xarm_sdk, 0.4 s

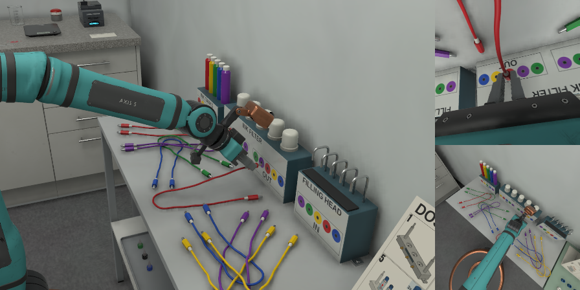R 681 88 87, 70 5 -71, -7 100 0, 13. Camera 240 -906 710, 29 84 -46, 95 -32 2
arm.set_servo_cartesian([681.3, 88.4, 87.3, 179.9, 44.9, -176.1])
arm.set_gripper_position(102)

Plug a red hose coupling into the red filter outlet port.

arm.set_servo_cartesian([691.9, 88.2, 71.2, 175.4, 45.1, -179.3])
arm.set_gripper_position(0)
